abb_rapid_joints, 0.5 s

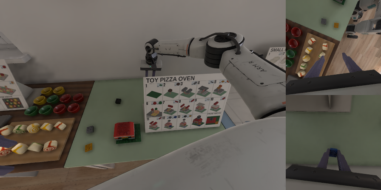R joints 92 26 -111 54 -81 71 -130, 628 -256 58, 9 -4 -100, 38 93 0, 30. L joints 108 85 -99 127 -84 96 -32, 330 360 177, 0 0 -100, -96 -27 0, 76. Torso joints 307. Base. Head -20 50. Camera 143 -26 532, 60 -22 -77, -34 -94 0
T_ROB_R: MoveAbsJ [91.6,25.6,-111.2,54.3,-81.0,71.0,-129.9], vmax, fine, tool0;
T_ROB_R: g_MoveTo 30.4;
T_ROB_L: MoveAbsJ [107.9,84.7,-99.2,127.3,-83.6,95.7,-31.5], vmax, fine, tool0;
T_ROB_L: g_MoveTo 76.4;
Set_torso [307.0];
Set_base [0.0,0.0,0.0];
Set_head [-19.9,49.9];

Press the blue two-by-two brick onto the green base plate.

T_ROB_R: MoveAbsJ [99.5,28.8,-108.5,73.0,-81.2,75.7,-136.7], vmax, fine, tool0;
T_ROB_R: g_MoveTo 18.7;
Set_base [0.0,0.1,0.0];
Set_head [-19.8,49.9];
